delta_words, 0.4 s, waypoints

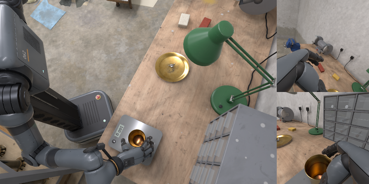R -67 743 63, 4 81 59, 100 -4 -2, 96, tips 17 -12 122, 29 104 124, 6 106 124, -18 103 121. L -89 444 608, 59 58 -57, -68 -2 -73, 96, tips 17 13 122, 29 -106 124, 6 -107 125, -18 -107 121. Camera 842, -8 93 36, 100 8 0

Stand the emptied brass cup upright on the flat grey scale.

R left 4 up 63 near 39 tipaway 0t500499500i500502499m500501500r500503500 L right 0
